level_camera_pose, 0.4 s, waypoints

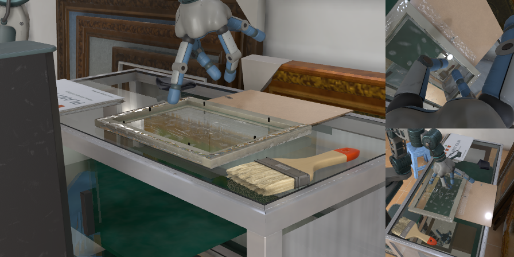R 49 217 1111, 30 93 20, 63 -4 -77, 18, tips 0 -18 158, 124 0 138, 0 19 158, -124 0 138. Camera 323, -1 28 96, 100 3 0
R512554528530593520563496423018t500500500i500500500m500500500r500500500

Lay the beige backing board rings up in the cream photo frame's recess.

R524568544500600501565500424014t500501501i500500501m500497500r500500501
